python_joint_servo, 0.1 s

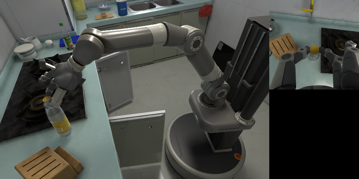R joints -8 27 12 57 -23 53 78, 845 208 1057, 74 19 -64, 28 -96 4, 23, tips 0 -24 175, 30 106 172, 0 23 178, -30 102 173. Torso joints 446. Base. Camera 508 660 1480, 1 -74 -68, -100 6 -8
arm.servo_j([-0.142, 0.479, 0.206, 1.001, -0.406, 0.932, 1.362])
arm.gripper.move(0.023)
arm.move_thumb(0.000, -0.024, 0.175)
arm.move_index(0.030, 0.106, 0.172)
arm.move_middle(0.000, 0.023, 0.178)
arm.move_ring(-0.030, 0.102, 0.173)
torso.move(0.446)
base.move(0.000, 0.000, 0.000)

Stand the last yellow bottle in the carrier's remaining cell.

arm.servo_j([-0.092, 0.416, 0.228, 1.043, -0.370, 0.971, 1.289])
arm.gripper.move(0.009)
arm.move_thumb(0.000, -0.001, 0.165)
arm.move_index(0.030, 0.107, 0.170)
arm.move_middle(0.000, -0.015, 0.159)
arm.move_ring(-0.030, 0.098, 0.175)
